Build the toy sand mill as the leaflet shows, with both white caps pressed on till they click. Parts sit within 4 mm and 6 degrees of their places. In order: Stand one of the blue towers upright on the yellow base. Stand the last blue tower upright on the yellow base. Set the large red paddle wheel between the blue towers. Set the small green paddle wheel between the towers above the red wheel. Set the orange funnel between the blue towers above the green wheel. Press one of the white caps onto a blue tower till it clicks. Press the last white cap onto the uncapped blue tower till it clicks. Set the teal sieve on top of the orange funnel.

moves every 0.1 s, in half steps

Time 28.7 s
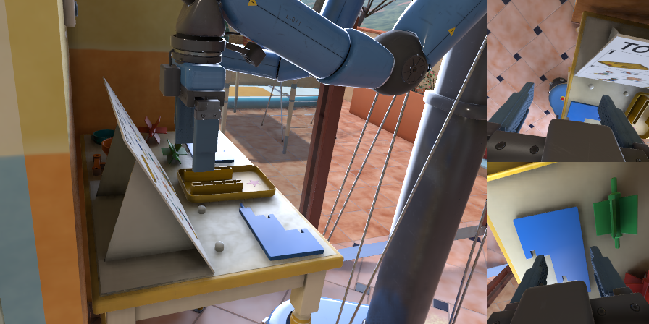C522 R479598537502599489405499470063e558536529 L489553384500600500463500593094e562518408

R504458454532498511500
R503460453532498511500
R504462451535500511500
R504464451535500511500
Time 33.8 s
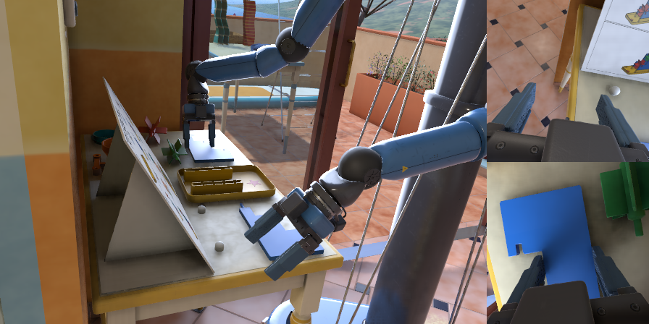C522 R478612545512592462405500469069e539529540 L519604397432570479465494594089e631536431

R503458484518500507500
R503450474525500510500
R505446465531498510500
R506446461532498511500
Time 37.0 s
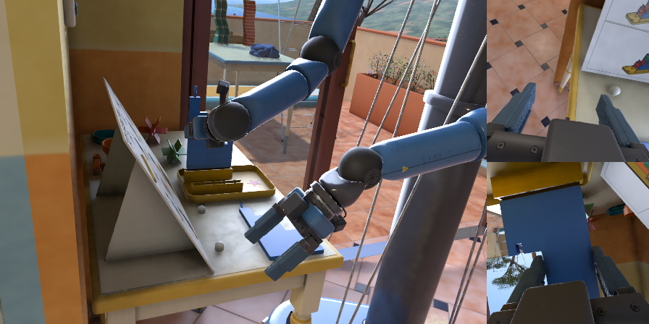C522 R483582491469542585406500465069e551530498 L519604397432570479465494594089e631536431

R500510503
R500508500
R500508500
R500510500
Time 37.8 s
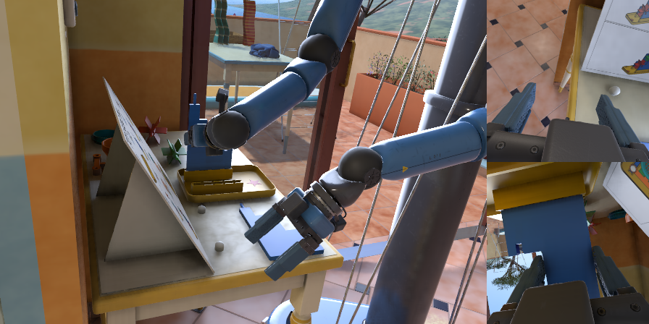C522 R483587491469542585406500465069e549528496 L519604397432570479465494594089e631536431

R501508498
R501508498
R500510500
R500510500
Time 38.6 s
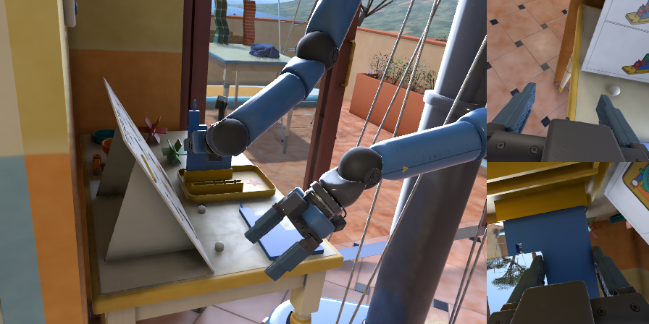C522 R483590491469542585406500465069e547527494 L519604397432570479465494594089e631536431

hold
R502500501500500500520
hold
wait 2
R500500500
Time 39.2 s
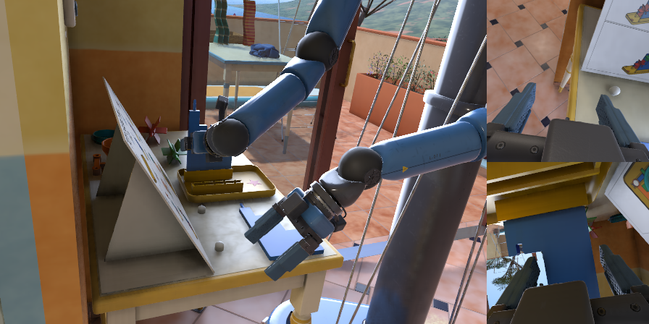C522 R483590491469542585406500465089e548527494 L519604397432570479465494594089e631536431

hold
R500496497 L499500507502498501500
R502490491 L500500518504496498500
R506478484 L503500528508490494500
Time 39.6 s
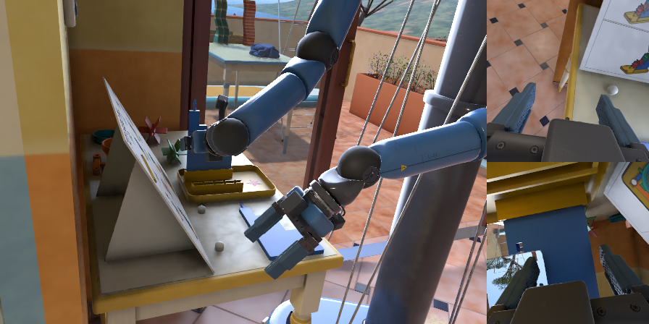C522 R484589490469542585406500465089e548527494 L519604399432571479464492593089e632536430

R510464475 L502498535512482492500
R506446471496498505500 L502498538515476491500
R496422468491494508500 L503498537516474490500
R482406475487492513500 L505496538516472490500
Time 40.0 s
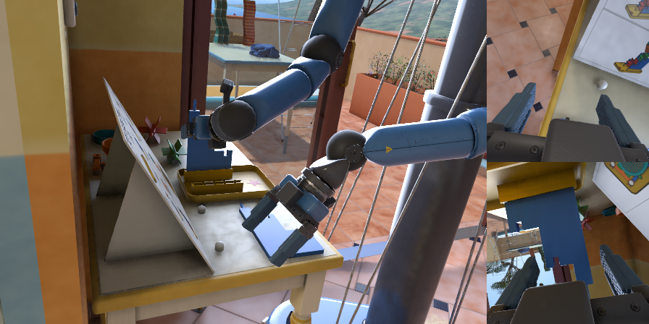C522 R484577484465544583407496463089e552529496 L520604407441577476448486584089e631536427

R469402490484492513500 L503494537515470489500
R461402504483492512500 L502494535515470489500
R454404511480492512500 L503496534513470490500
R452408520480492512460 L504496532512470489500
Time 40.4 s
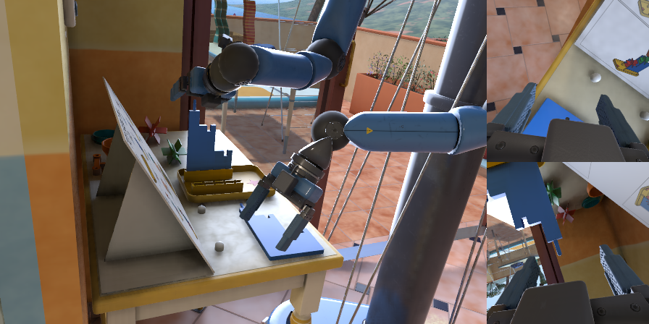C522 R478559483457551575410484460089e554531501 L521603414452584473431483570089e626537425

R451412527478494511460 L504496532512468489500
R451416535475494511460 L504496532510468490500
R450422545473492511460 L504498529508468491500
R456432557468492510460 L503496531508468491500
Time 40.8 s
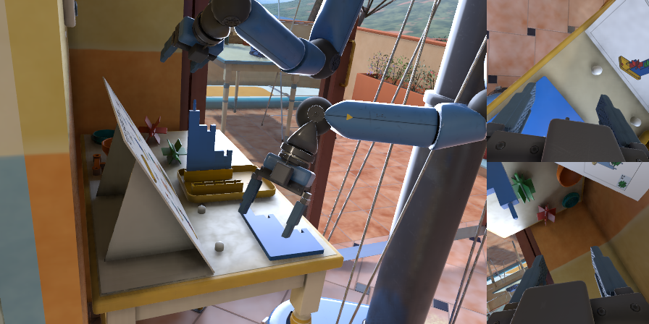C522 R467540489449560562414469459065e552532505 L522602421466589470415484550089e618537425

R464446566467492509462 L503496531508468491500
R471464572467492509500 L504498529505466491500
R483484577466492506500 L506496528502466491500
R497506583466492503500 L506496528502468491500
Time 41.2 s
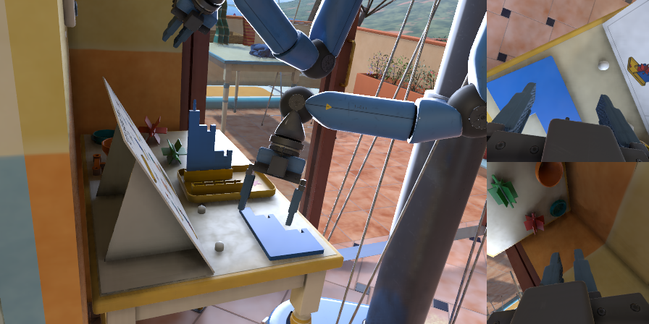C522 R459530504442570541419454464019e552534514 L522602427480592466404489526089e610537427

R508524584465494502500 L504498527502468491500
R519540583466496500500 L505500525501466493500
R529550581470496499500 L508500525498466493500
R533558576474496497500 L507502524496466492500
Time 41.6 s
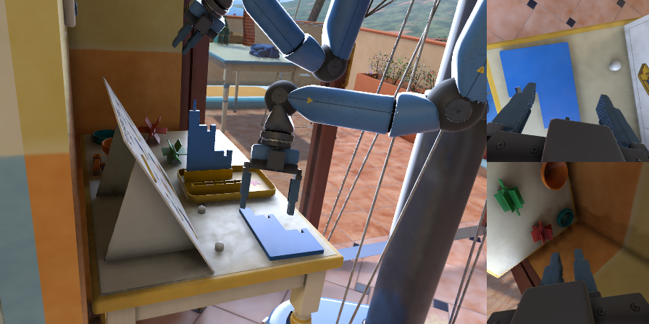C522 R462536523440578519421445474019e564537524 L524602433495593463400494500089e601536431

R537562572475496495500 L505506522496466492500
R539564569478496495500 L505510519497468495500
R541564570481498492500 L506514515494470495500
R539560572482498490500 L506518508497478495500
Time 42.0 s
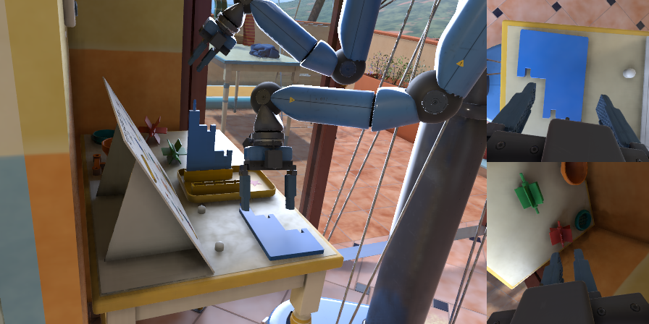C522 R472552541443582501419444483019e576538526 L525604438511591460404499472089e592534434

R535552571483498489500 L503518503500488497500
R529538563489498488500 L501514498
R517518548495500491500
R509504530499500494500 L500500500500500500500
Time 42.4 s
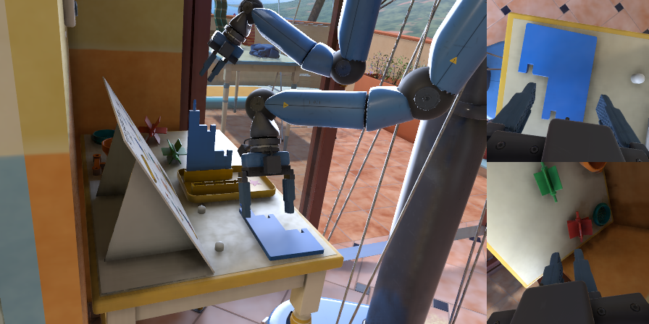C522 R478560554449586492415448487019e575538526 L526607438514591461406500467089e590533435

hold
hold
hold
R500500500
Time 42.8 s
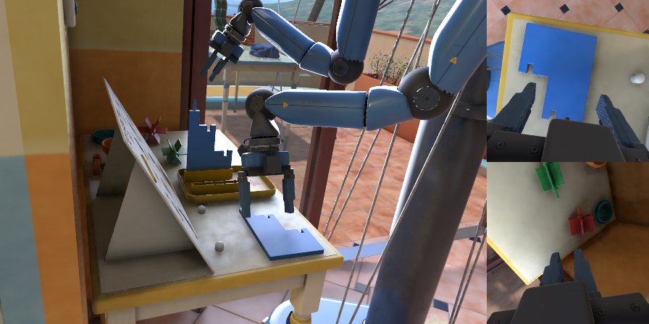C522 R478560556450586492415450487019e574538527 L526607438514591461406500467089e590533435

L501502498
L501508498
L501516498
L501524496
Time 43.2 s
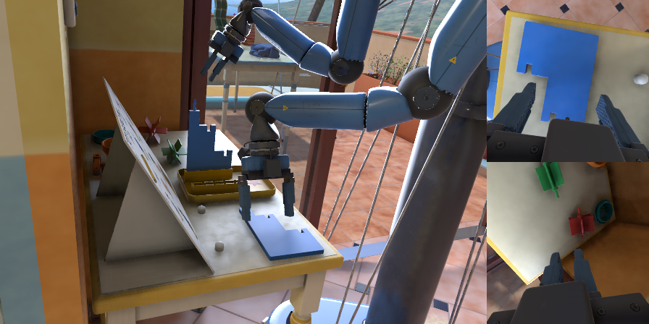C522 R478560556450586492415450487019e574538527 L526609438514591460406500467089e590533435

L504530493
L502526494
L501518496
hold
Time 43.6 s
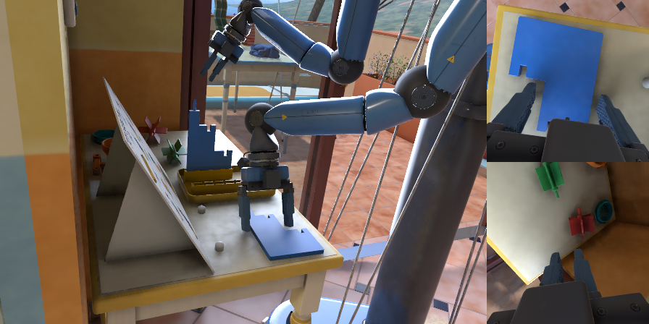C522 R478560556450586492415450487019e574538527 L526614437514591460406500467089e589533435

hold
L500500500500500500469
hold
hold
hold
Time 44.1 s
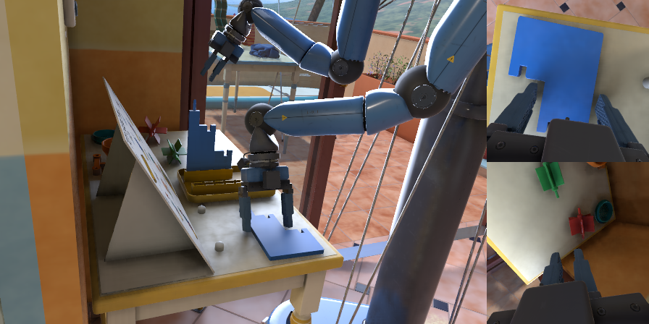C522 R478560556450586492415450487019e574538527 L526615437514591460406500467078e588533435

hold
hold
hold
hold
L499488502503500503500
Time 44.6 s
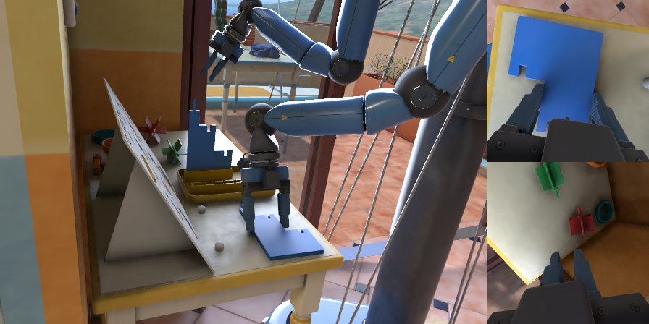C522 R478560556450586492415450487019e574538527 L526615437514591460406500467069e588533435

L495474506510500503500
L490466512519500505500
L482462519526498509500
L477462522531498513500
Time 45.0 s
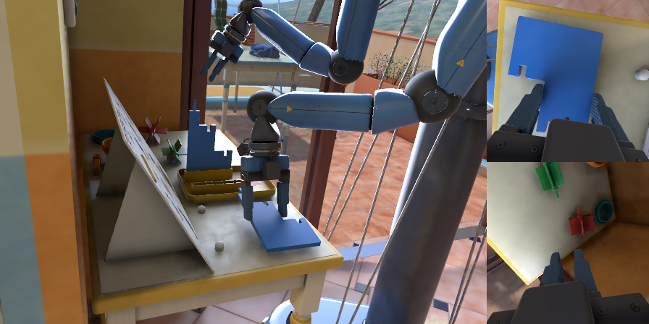C522 R478560556450586492415450487019e574538527 L524608439510596474406500466069e593534433

L474462525534500512500
L471464528534500512500
L470466530534500512500
L470468530534500512500
